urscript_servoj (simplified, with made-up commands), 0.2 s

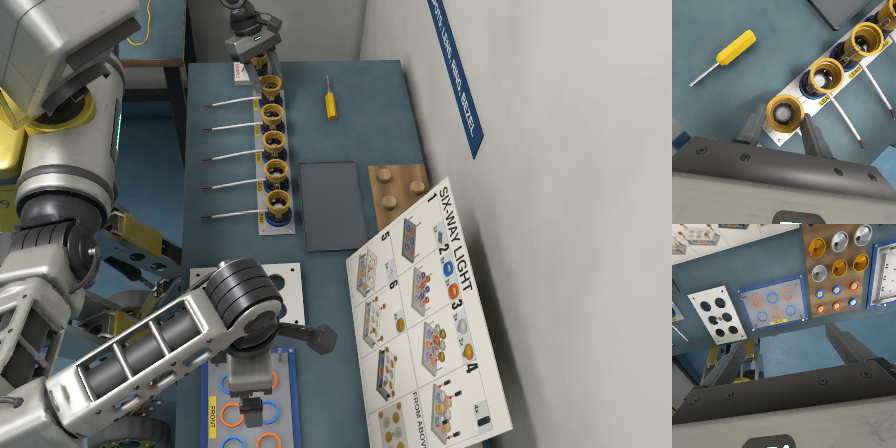R joints 14 111 9 114 -61 102 -153, 301 -390 311, 0 0 -100, 0 -100 0, 110. L joints 80 98 -98 114 104 -50 -49, 359 385 69, 31 -37 -88, -81 -59 -4, 47. Torso joints 335. Base. Camera 318 -680 1081, 12 55 -83, 99 -11 7
right: servoj([0.2432, 1.9364, 0.1653, 1.9940, -1.0633, 1.7822, -2.6783])
right: rq_move(0)
left: servoj([1.3908, 1.7184, -1.7121, 1.9872, 1.8227, -0.8709, -0.8473])
left: rq_move(146)
set_torso([0.335])
set_base([0.000, 0.000, 0.0000])

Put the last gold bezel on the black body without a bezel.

right: servoj([0.2442, 1.9358, 0.1647, 1.9942, -1.0635, 1.7827, -2.6781])
left: servoj([1.3838, 1.7115, -1.7339, 1.9459, 1.9133, -0.8530, -0.9255])
left: rq_move(155)
